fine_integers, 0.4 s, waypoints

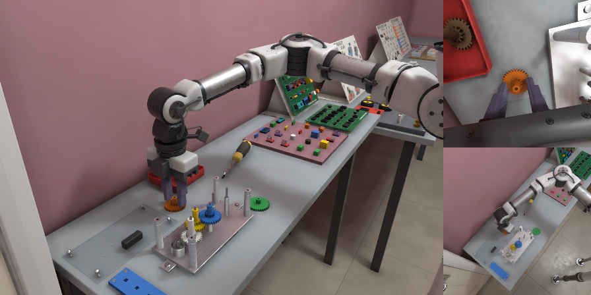R 601 404 825, 0 -1 -100, -95 -32 1, 32. Base. Camera 12 692 1275, 73 -52 -44, -58 -82 1
60119,40430,82532,25507,-18209,19,3173,0,0,0

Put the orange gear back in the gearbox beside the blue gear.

60117,40430,82553,25577,-18110,14,78,-72,3,-1
